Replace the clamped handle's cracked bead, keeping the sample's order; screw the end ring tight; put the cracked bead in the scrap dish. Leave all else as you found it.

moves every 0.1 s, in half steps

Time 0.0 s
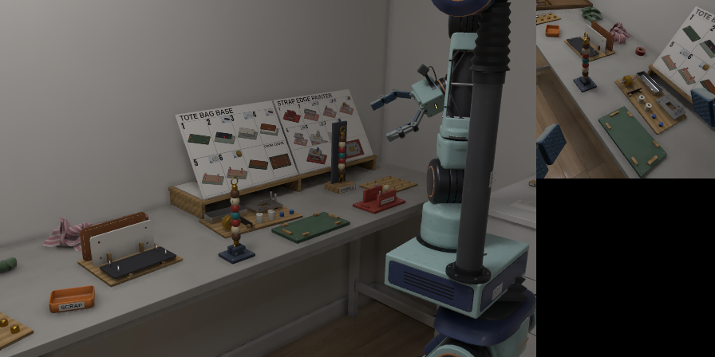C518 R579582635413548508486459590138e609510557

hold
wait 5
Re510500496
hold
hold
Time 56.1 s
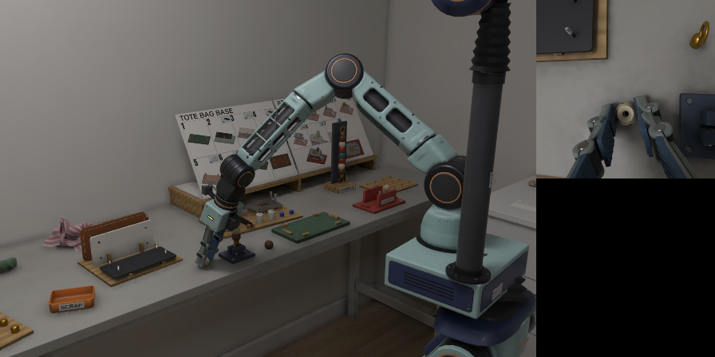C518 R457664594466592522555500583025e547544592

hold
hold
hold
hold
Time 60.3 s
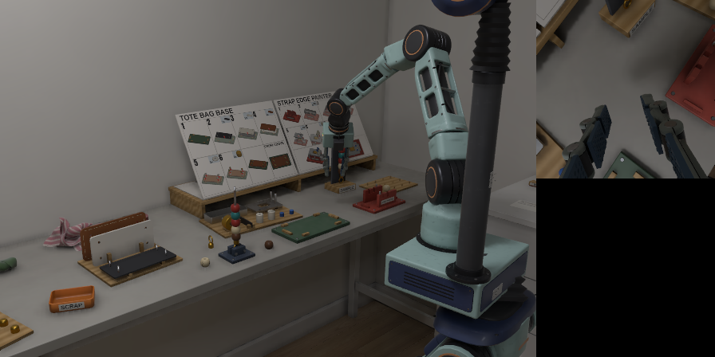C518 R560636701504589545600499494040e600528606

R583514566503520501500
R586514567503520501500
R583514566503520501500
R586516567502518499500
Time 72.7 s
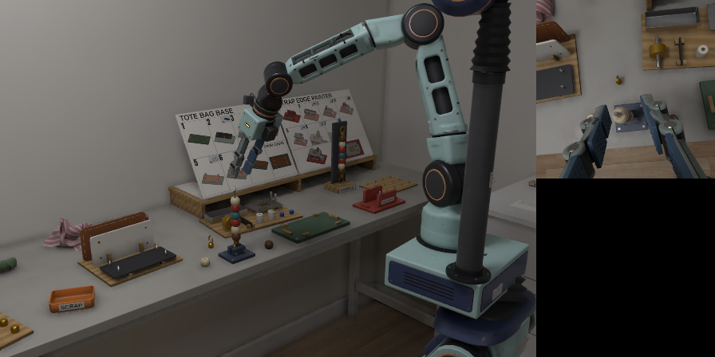C518 R484608611467589532569500572039e588515578

R559556539495510496500
R559576539495510496500
R553588533495510496500
R543594528497510495500
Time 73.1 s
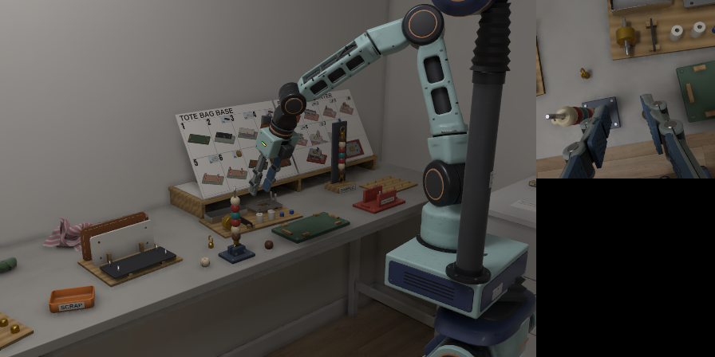C518 R496625619472591531574500567039e590515580

R533600520497510495500
R523602514497508495500
R511598507498506497500
R506584501499504498500
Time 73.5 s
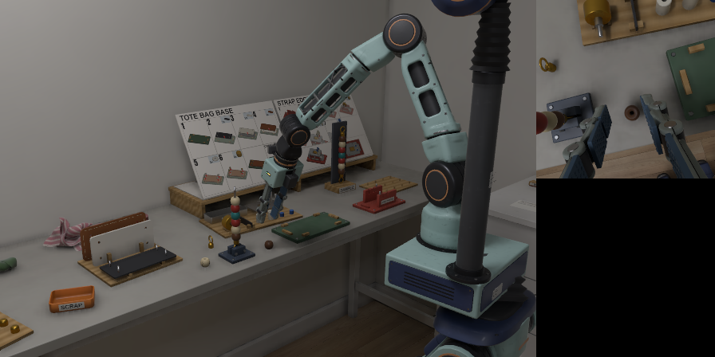C518 R500647621476592530578500563039e581521588

R502562499
R502536499
R500516500
hold
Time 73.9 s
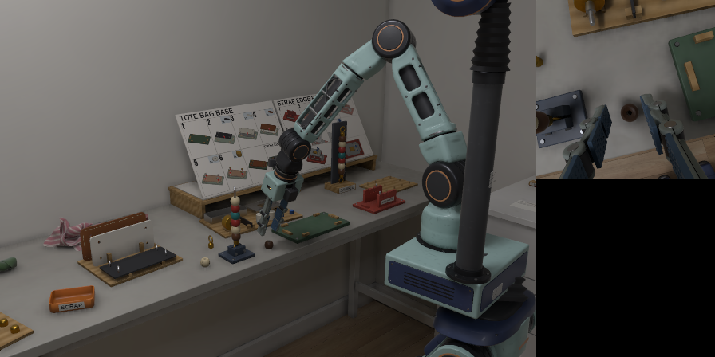C518 R500654621476592530578499563039e576524591

hold
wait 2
R501516502497500499500
R501532502
R501540502e479518515
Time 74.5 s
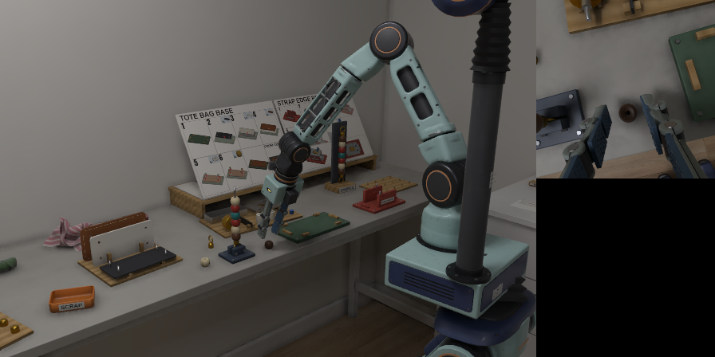C518 R501657622477593529578500563039e574526593

R502538499e478518514
R502532499
R500524500
R499512498
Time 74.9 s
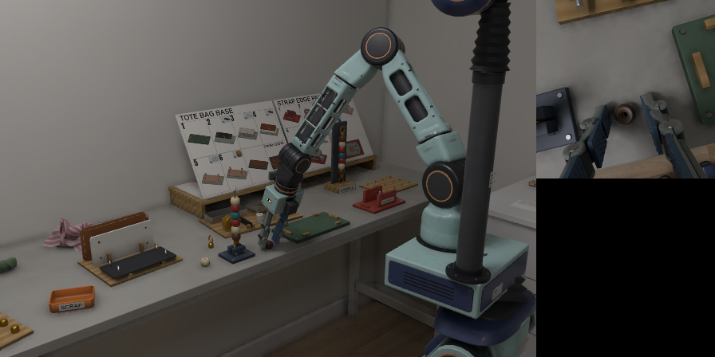C518 R501664621477593529578500563039e570529595

hold
hold
R501500502500502500481
hold
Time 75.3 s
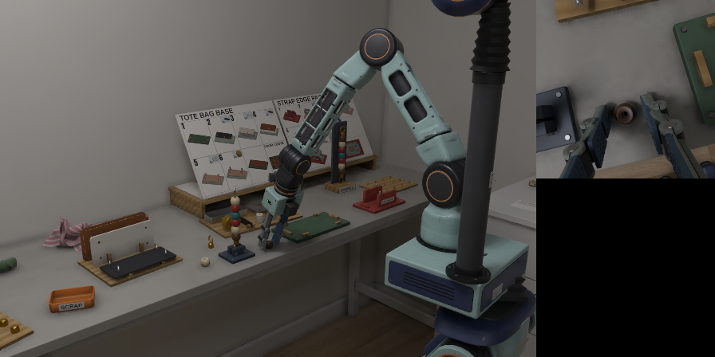C518 R501664621477593529578500562038e569529595

R500500500500500500500
hold
hold
hold
R500500500500500500495
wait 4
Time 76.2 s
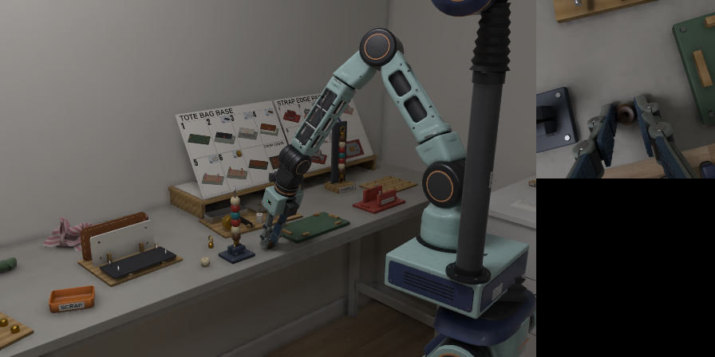C518 R501665621477593529578500562025e569529595

R500480500
R500458500
R502446499
R500440500
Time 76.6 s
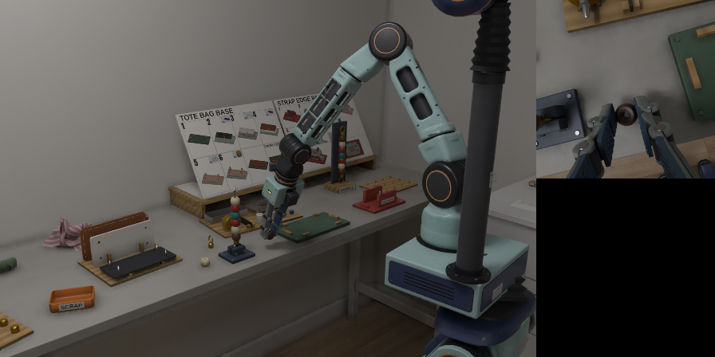C518 R501655621476593529578500562025e574526593

R497426499500498500500
R497414499
R492406495500494500500
R485402491499492498500
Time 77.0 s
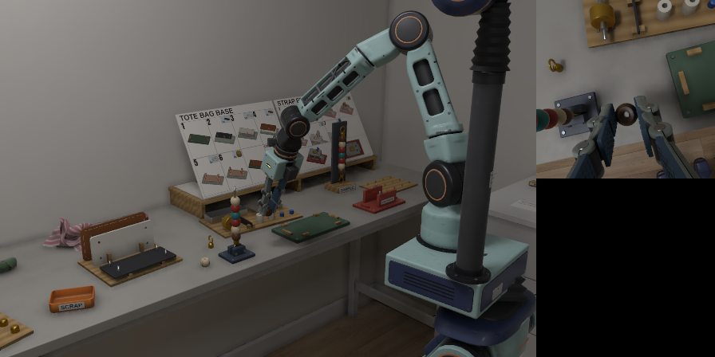C518 R500636621475593529576500565025e585519587

R473402486499492498500
R464406480500490500500
R455410473500490500500
R449414470500492500500
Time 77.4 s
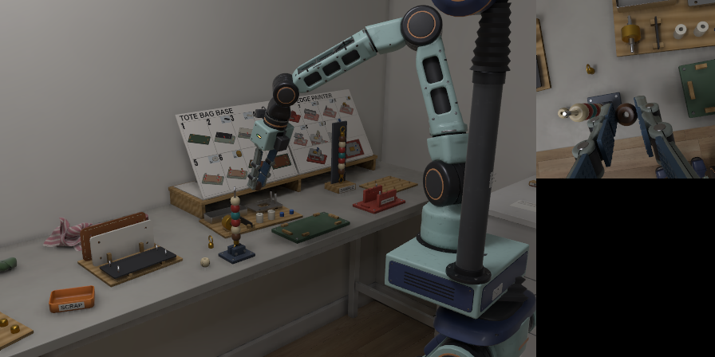C518 R491615616474593527572500570025e589516582

R445426468500492500500
R445440468500492500500
R450470472498492501500
R461502479498494501500
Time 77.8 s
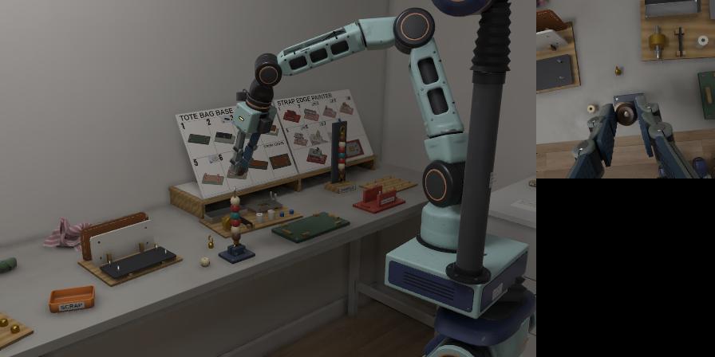C518 R480605610473593525568500574025e585518583

R479524489501496502500
R492530495
R500520500
R500508500
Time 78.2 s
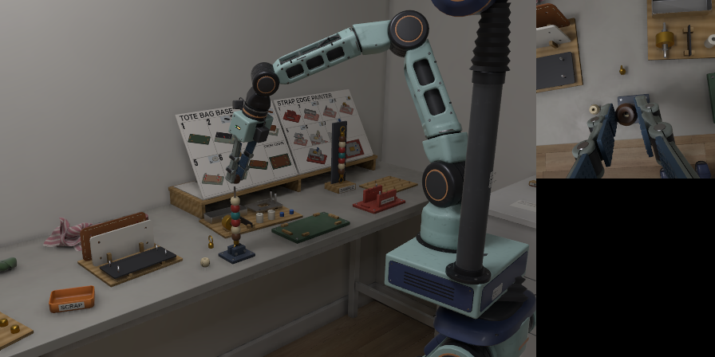C518 R478610609472593525567500574025e582519585

hold
hold
R498502501
R496506500
R494508499
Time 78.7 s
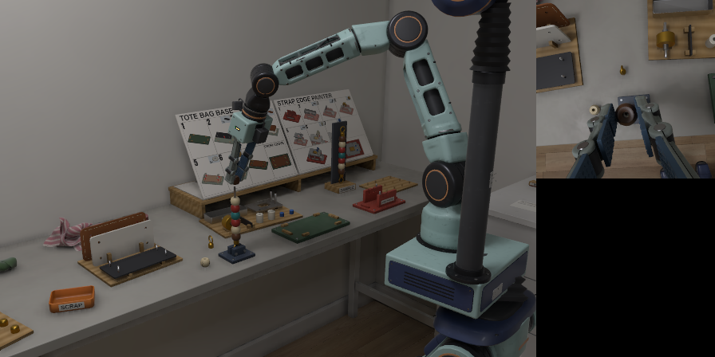C518 R478611609472593525567500575025e581520585

R496510498
R499510498
R500510500
R500510500
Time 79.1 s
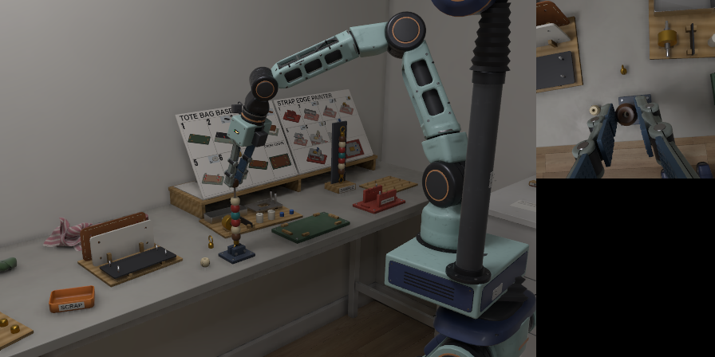C518 R477613609472593525567500574025e580520586

R500512500
R500512500
R500510500
R500510500
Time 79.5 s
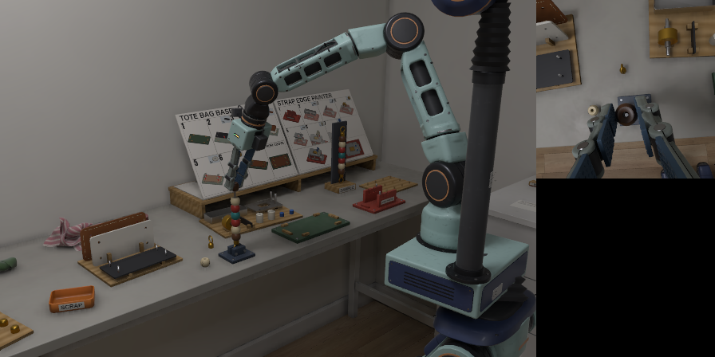C518 R477616609472593525567500574025e580521587

R500510500
R500512500
R500510500
R500510500
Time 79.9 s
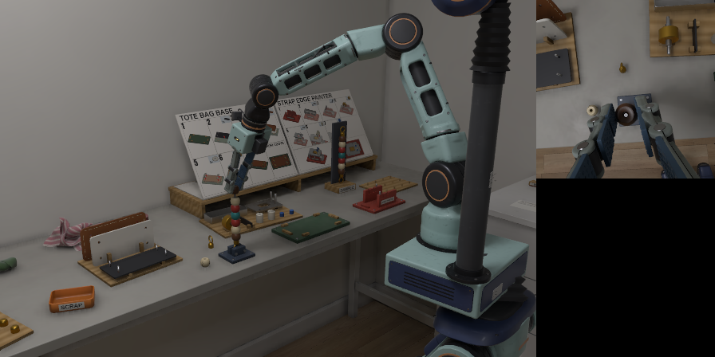C518 R477618609472593525567500575025e579521587

R500510500
R501512502
R501512502
R500510500
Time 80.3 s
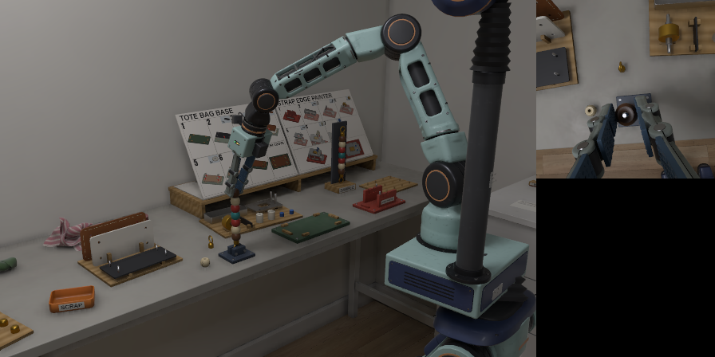C518 R478620609472593525567500574025e578521587

hold
hold
R500502500499500498515
hold
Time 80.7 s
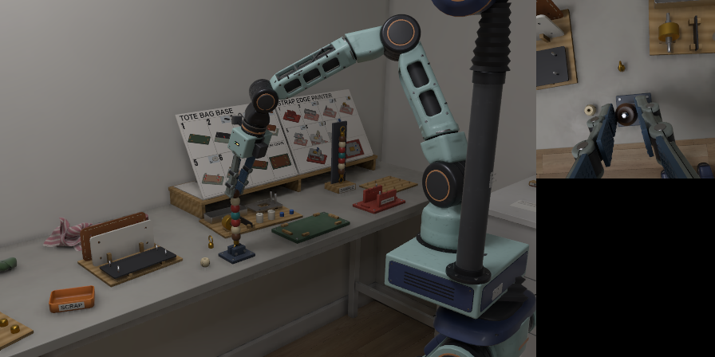C518 R478621609472593525567500574029e578522588

hold
hold
R500494500501500502496
R500478500
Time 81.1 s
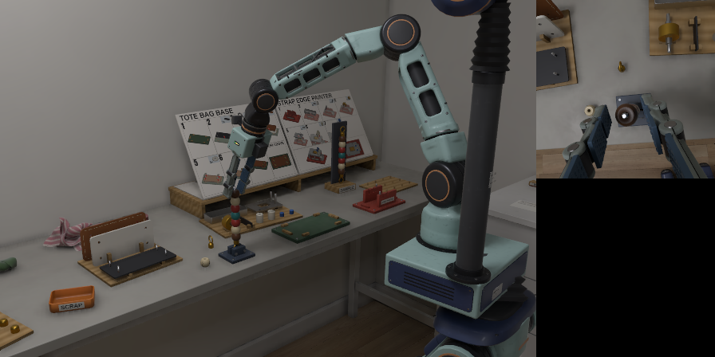C518 R478620609472593525567500574036e578521588

R500460500
R498448501
R497454502499500498500
R486484508495504496500e486514523
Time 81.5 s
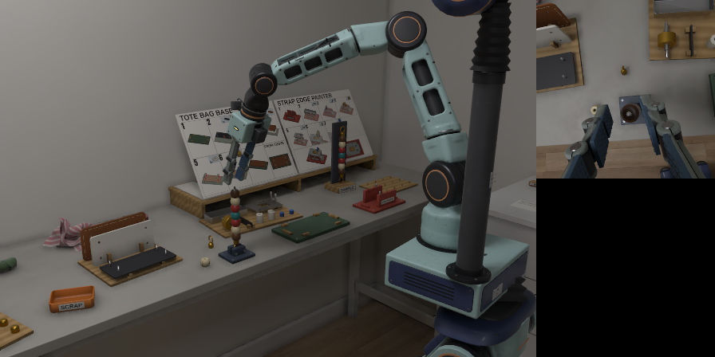C518 R477610609472593525567500574036e580520586

R477520519490508492500
R466552528487510487500
R459570530483512484500
R454580533482516483500
